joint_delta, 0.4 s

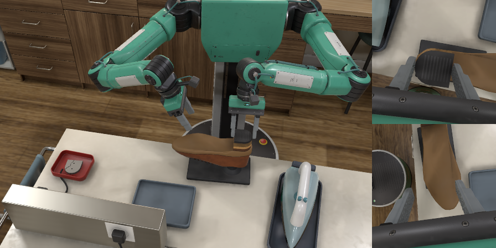R joints 72 42 -46 99 -84 101 -31, 599 -193 228, 3 44 -90, 100 -6 0, 67. L joints 86 16 -73 98 65 -99 -108, 621 -15 189, 41 -3 -91, -8 -100 0, 58. Torso joints 621. Camera 1579 -158 1180, -71 -3 -71, -4 100 -1

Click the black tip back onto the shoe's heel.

L494500495495492509496489
